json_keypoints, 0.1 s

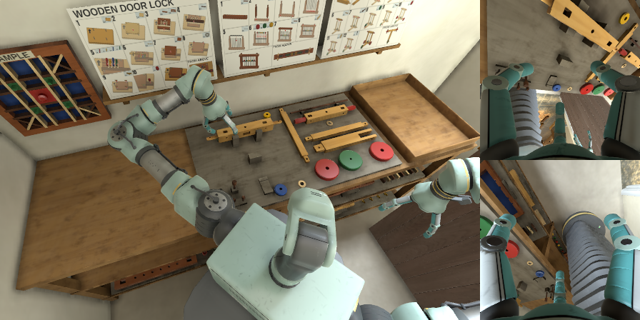R 474 -232 1045, 1 0 -100, -100 0 -1, 142, tips 0 -81 147, 70 40 146, -70 41 147. L 374 458 1071, 27 -21 -94, 90 40 17, 97, tips 0 61 147, 47 -27 147, -47 -27 147. Base. Camera -108 25 1780, 45 33 -83, 61 -79 2
{"right": {"points": [472.9, -232.2, 1165.1, 555.0, -231.8, 1045.8, 392.9, -231.3, 1044.4], "thumb": [0.0, -80.6, 146.7], "index": [70.0, 40.2, 146.5], "middle": [-70.2, 40.7, 146.8]}, "left": {"points": [341.6, 483.5, 1183.7, 426.8, 481.3, 1080.9, 321.0, 434.8, 1061.0], "thumb": [0.0, 61.0, 147.4], "index": [47.2, -27.3, 147.0], "middle": [-47.2, -27.2, 147.0]}, "base": [0.0, 0.0, 0.000]}

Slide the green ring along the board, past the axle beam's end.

{"right": {"points": [472.8, -232.3, 1165.1, 554.9, -232.0, 1045.8, 392.8, -231.5, 1044.4], "index": [70.3, 40.3, 146.4], "middle": [-70.5, 40.8, 146.7]}, "left": {"points": [324.0, 518.3, 1165.2, 419.8, 516.5, 1071.4, 321.7, 451.8, 1048.8], "thumb": [0.0, 58.1, 146.9], "index": [50.5, -28.9, 147.0], "middle": [-50.5, -28.9, 147.0]}, "base": [-0.1, 0.1, 0.000]}
